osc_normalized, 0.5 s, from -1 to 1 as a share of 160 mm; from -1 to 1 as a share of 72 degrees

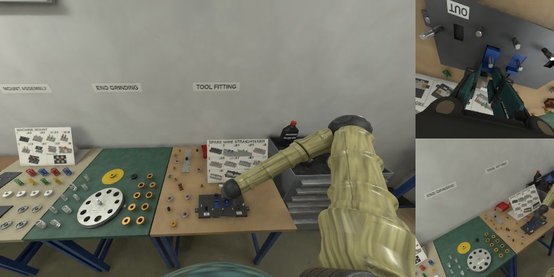R 553 -270 943, 40 -11 -91, 27 96 1, 23. Base. Head -17 36. Camera 134 -26 1701, 78 -24 -58, -29 -96 0

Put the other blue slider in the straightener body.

[0.000, 0.001, -0.064, 0.000, 0.000, 0.000, 0.77, 0.000, 0.000, 0.000, 0.000, 0.000]
